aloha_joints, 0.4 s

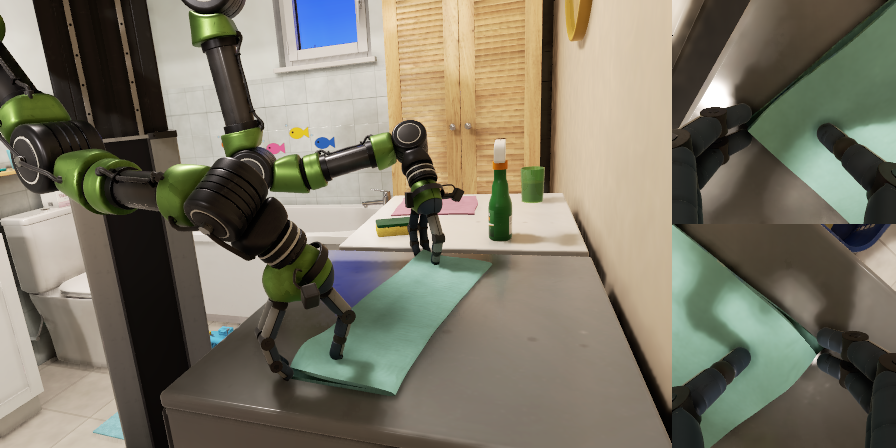R joints -33 35 52 36 -64 118, 581 171 872, 1 2 -100, -8 -100 -2, 54, tips 0 -36 145, 12 34 146, -12 34 146. L joints 62 -1 102 40 -89 109, 331 538 872, 2 -1 -100, 97 -22 3, 53, tips 0 36 145, 12 -34 147, -12 -34 146. Torso joints 695. Camera 1120 -11 1191, -89 39 -25, 42 90 -9
[1.088, -0.011, 1.788, 0.697, -1.561, 1.901, 0.42, 0.000, 0.036, 0.145, 0.012, -0.034, 0.147, -0.012, -0.034, 0.146, -0.569, 0.604, 0.916, 0.622, -1.110, 2.054, 0.43, 0.000, -0.036, 0.145, 0.012, 0.034, 0.146, -0.012, 0.034, 0.146, 0.695]

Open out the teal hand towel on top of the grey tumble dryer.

[1.070, -0.004, 1.787, 0.690, -1.556, 1.918, 0.32, 0.000, 0.029, 0.145, 0.012, -0.027, 0.147, -0.012, -0.027, 0.146, -0.580, 0.621, 0.890, 0.614, -1.102, 2.062, 0.32, 0.000, -0.029, 0.145, 0.012, 0.027, 0.147, -0.012, 0.027, 0.147, 0.695]
